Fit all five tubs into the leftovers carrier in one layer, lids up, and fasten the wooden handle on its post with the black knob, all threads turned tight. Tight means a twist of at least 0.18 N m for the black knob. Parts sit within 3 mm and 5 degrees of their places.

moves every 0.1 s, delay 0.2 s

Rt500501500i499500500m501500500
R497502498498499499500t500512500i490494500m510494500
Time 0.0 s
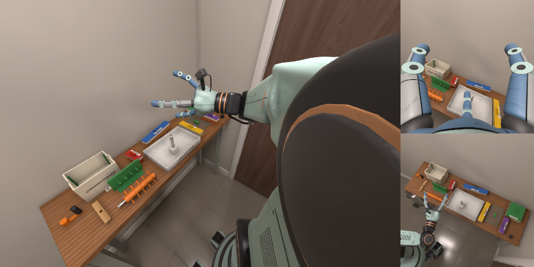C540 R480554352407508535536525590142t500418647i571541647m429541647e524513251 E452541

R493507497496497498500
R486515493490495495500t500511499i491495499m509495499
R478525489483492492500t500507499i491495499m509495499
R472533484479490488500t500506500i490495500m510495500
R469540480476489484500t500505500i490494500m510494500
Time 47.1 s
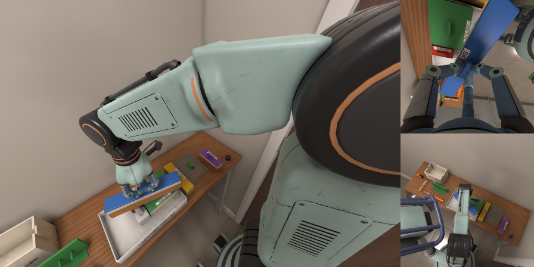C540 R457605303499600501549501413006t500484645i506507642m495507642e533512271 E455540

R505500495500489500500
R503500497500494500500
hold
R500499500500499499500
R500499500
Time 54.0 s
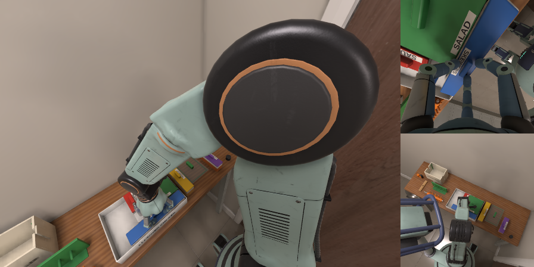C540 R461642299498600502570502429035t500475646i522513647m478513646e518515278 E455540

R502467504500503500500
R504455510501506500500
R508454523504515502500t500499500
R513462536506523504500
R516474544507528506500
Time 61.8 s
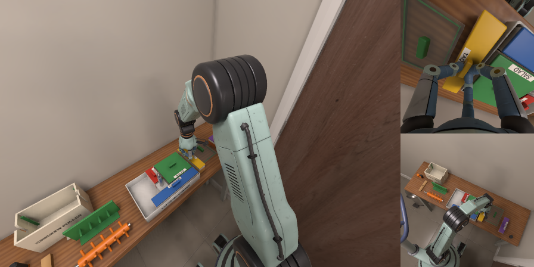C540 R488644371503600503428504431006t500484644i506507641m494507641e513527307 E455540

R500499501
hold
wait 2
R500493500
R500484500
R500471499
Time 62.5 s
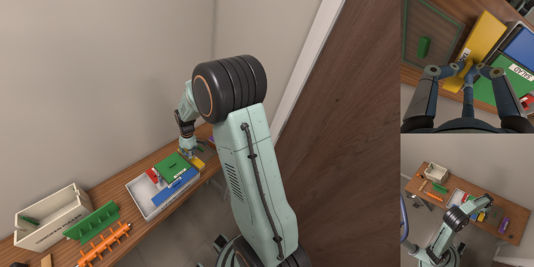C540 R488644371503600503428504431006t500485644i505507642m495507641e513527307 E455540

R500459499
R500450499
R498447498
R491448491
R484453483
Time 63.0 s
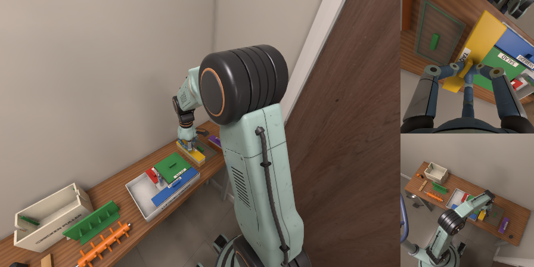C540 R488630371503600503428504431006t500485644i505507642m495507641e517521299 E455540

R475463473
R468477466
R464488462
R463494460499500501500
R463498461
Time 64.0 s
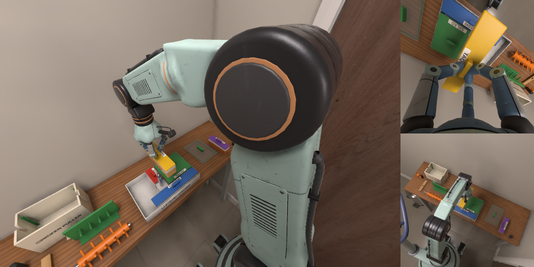C540 R456603338502600503428504431006t500485644i505507642m495507641e518515281 E455540

R471503469
R477503475
R484502484500500501500
R490501491
R496500496
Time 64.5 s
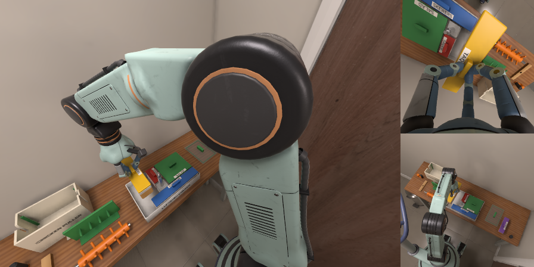C540 R439604321502600503428504431006t500485644i505507642m495507641e512517281 E455540

hold
hold
R500500500
hold
hold
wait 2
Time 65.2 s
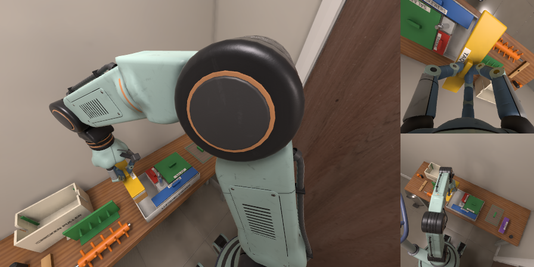C540 R435605317501600503428503431006t500485644i505507642m495507641e511517281 E455540

hold
R500500500
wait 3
R500504501
R500510502500500501500
R500519502
R501526502
R501531501
R500531501
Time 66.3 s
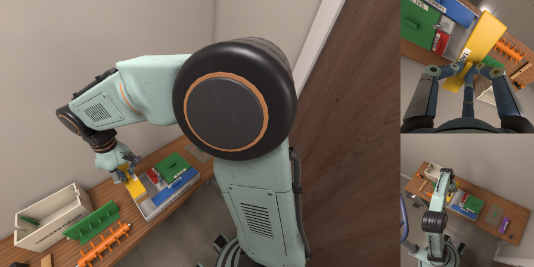C540 R435610318501600503428503431006t500485644i505507642m495507641e510518281 E455540

R500528500
R500522500
R500515500
R500509500
R500504500
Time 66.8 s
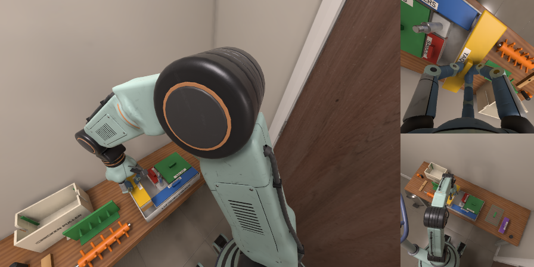C540 R436625318501600503428503431006t500485644i505507642m495507641e505520284 E455540

hold
hold
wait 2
R500500500499500500500
hold
R500502500499499500500
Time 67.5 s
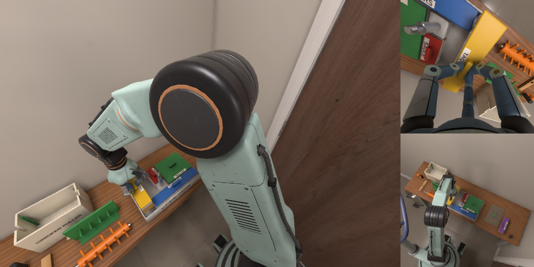C540 R436628318501600503428503431006t500485644i505507642m495507641e504521285 E455540

R500504500
R500505500
R500504500
R500504500
R500505500
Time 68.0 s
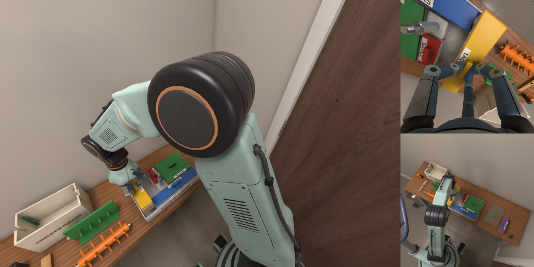C540 R435630318501600502428502430006t500485644i505507642m495507641e503522285 E455540

R500505500
R500505500
R500505499
R500505499
R501503500
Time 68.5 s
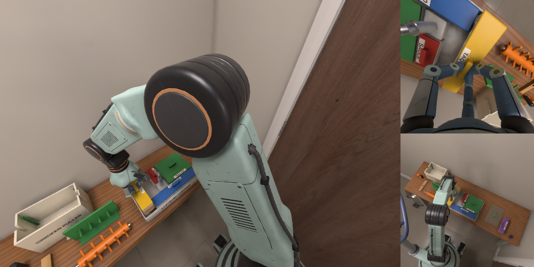C540 R435633318501600502428502430006t500485644i505507642m495507641e502522286 E455540

hold
hold
hold
R499505500
R499512500500501500500
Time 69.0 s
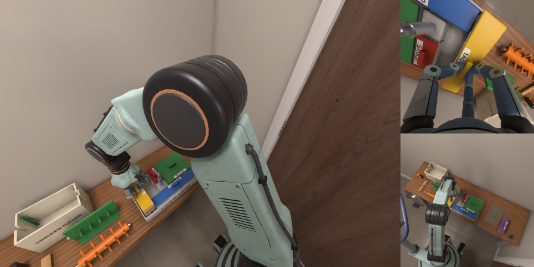C540 R436635318501600502428502430006t500485644i505507642m495507641e501523286 E455540

R499516500
R500517500
R500514500
R500508500
R500503500
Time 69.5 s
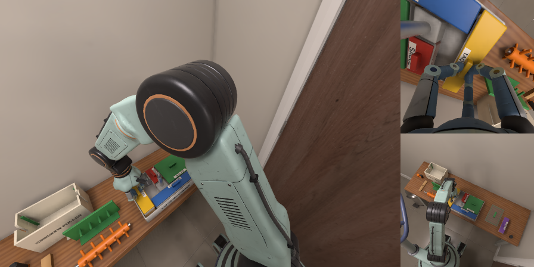C540 R435641318501600502428502431006t500485644i505507642m495507641e498525288 E455540

hold
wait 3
R501500499
R502499499
R501500499
R500501500t500517491i486489488m514489489
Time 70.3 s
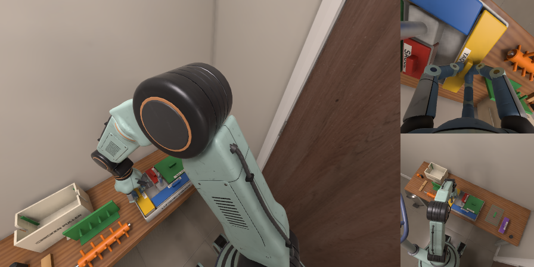C540 R436643318501600502428502431006t500485644i505507642m495507641e497525288 E455540

Rt500506498i495496497m505496497
R500500501t500499500i501500500m499500500
Rt500497500i502501500m497501500
R501500501t500495500i504502500m496502500
R501499501t500492500i510504502m491503502
Rt500492501i514504504m487504504
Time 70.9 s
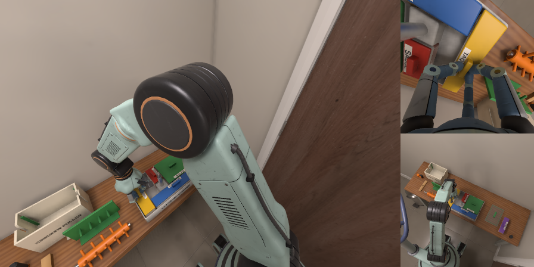C540 R436643318501600502428502431010t500483645i507508642m493508642e497525288 E455540

R500498500t500496502i511503504
R500498500m491502503
Rm496501502
Ri501500500m498500501
Ri501500500
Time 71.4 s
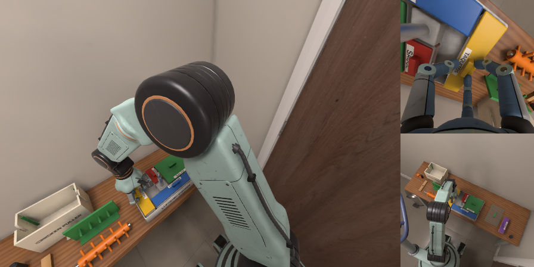C540 R436642318501600502428502431032t500474646i520512646m481512645e498525288 E455540

hold
R500499500
R500492500
R501483500
R504469503501499501500
R509457507503499501500
R521455516505500503500
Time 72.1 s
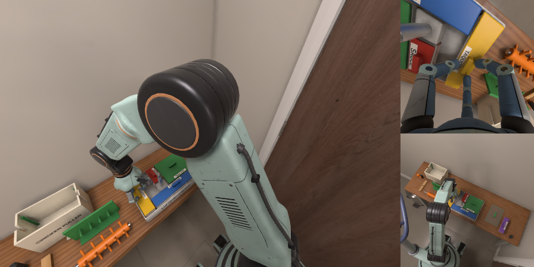C540 R436639318500600502428502431034t500475647i521513646m478513647e500524287 E455540

R532461526508500505500
R541473535511499506500
R546485539512499507500
R546493539512499507500
R548496541512499506500
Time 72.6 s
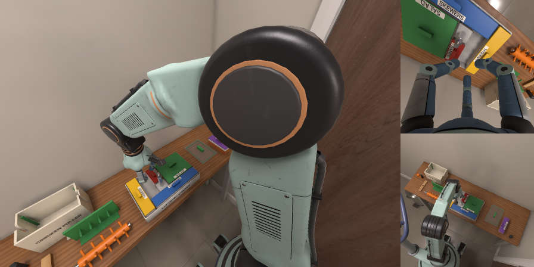C540 R447618328494599512428504430034t500475647i521513646m478513647e519515279 E455540

R548497541510500505500
R548498542508500503500
R548499543505500501500
R548500543
R546501543498500498500
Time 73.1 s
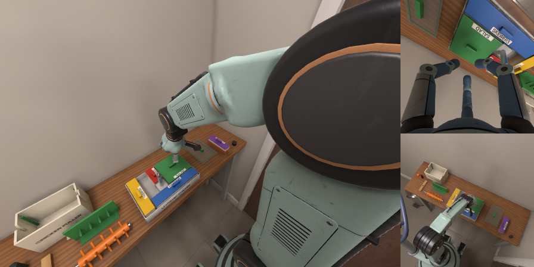C540 R472614350482593531429509430034t500475647i521513646m478513647e530512271 E455540

R546502544495501496500
R547503545493501494500
R546505543491501492500
R547505544489501491500
R546507544488501491500
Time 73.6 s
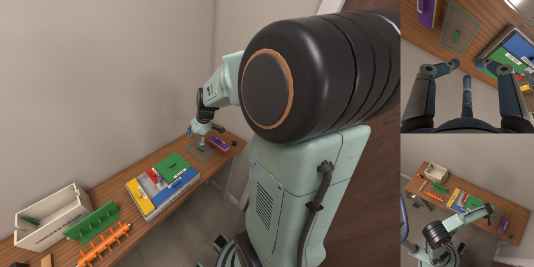C540 R501615375486595526429509430034t500475647i521513646m478513647e526514283 E455540

R542515541489501491500
R537524536491501492500
R524530523494501495500
R512533511497500497500
R504526503
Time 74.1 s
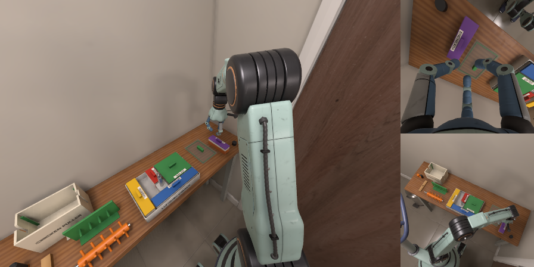C540 R526622397501600506429505430034t500475647i521513646m478513647e527526312 E455540

R500516501
R499507500
hold
hold
hold
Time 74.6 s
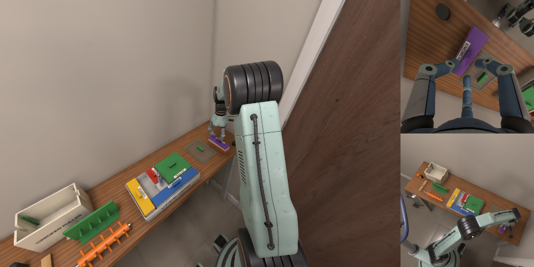C540 R529633400503600503429504430034t500475647i521513646m478513647e528532319 E455540

hold
R500506499500501500500
R500513499500502501500
R500519499
R500522500
R500518500
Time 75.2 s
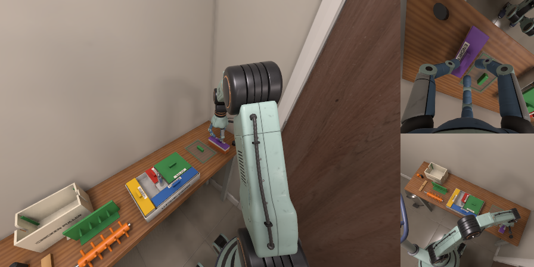C540 R529636399503600503428504431034t500475647i521513646m478513647e528532320 E455540

R500512500
R500507500
hold
hold
Rt500513500i491495501m510495501
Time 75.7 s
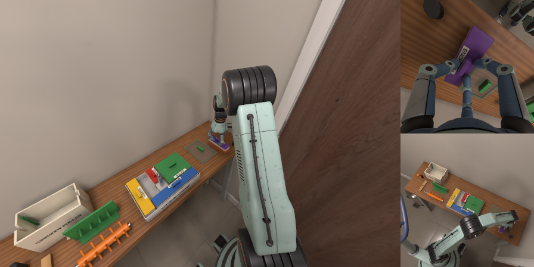C540 R529644399502600503428504431034t500475647i521512646m478512646e528535323 E455540

R501502500499500499500
Rt500508500i490494500m511494500
R500503500t500504496i496497496m505497496
Rt500513491i486492489m513492489
Rt500521487i480488484m519488484
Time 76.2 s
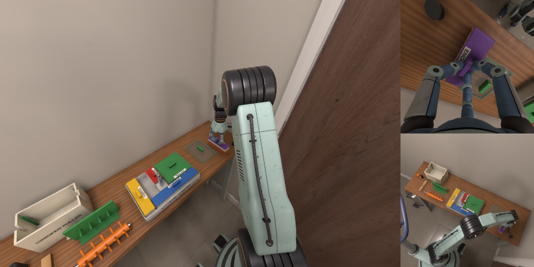C540 R529644400503600503428504431016t500483648i513508647m487508647e528535323 E455540

Rt500522487i480487484m519487484
Rt500522487i486486488m515486488
R500499500t500524486i485484488m516484487
R500493500
R500485500i481485484m519485484
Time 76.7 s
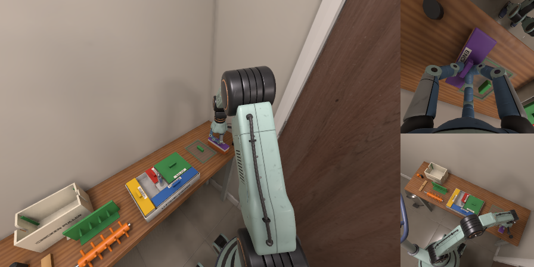C540 R529644399503600502428504431007t500485645i506508641m494508641e527535324 E455540

R500472500
R500460499
R497451497
R493448494t500523486
R485449489
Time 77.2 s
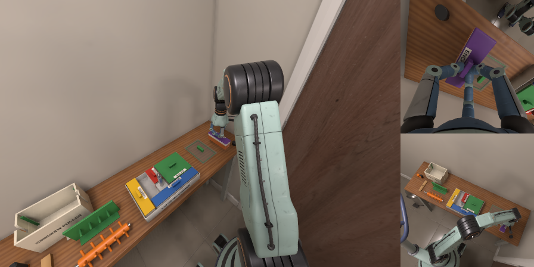C540 R529630399503600503428504431006t500486645i505508642m494508642e528531319 E455540

R478455483
R470464476
R464473471
R461483469499500501500
R458490467
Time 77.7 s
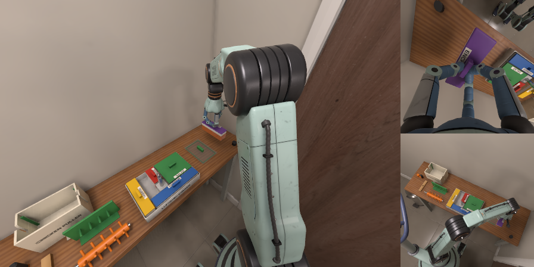C540 R517606390503600503428504431006t500486645i505508642m494508642e526523305 E455540

R457494467
R457496467
R457498466
R458499466
R458500467
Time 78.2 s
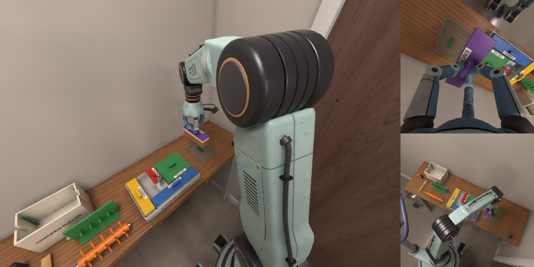C540 R494601372503600503428504431006t500486645i505508642m494508642e522518292 E455540

R457500467
R456502466
R457503467
R457503467
R457504467499499501500
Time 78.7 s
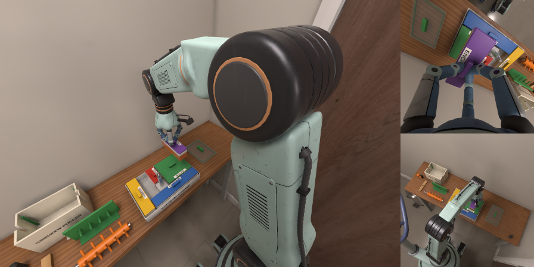C540 R472602355503600503428504431006t500486645i505508642m494508642e520516285 E455540

R459504468
R461504469
R467503475500500501500
R474503481
R482502486
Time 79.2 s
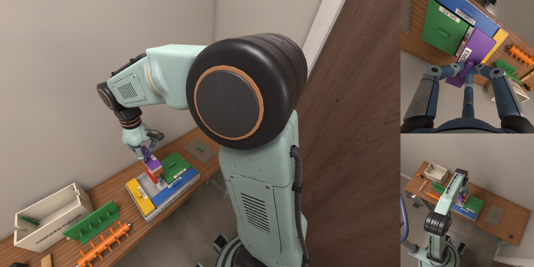C540 R447604336502600502428503430006t500486645i505508642m494508642e514517284 E455540

R490501492
R496500497
hold
hold
hold
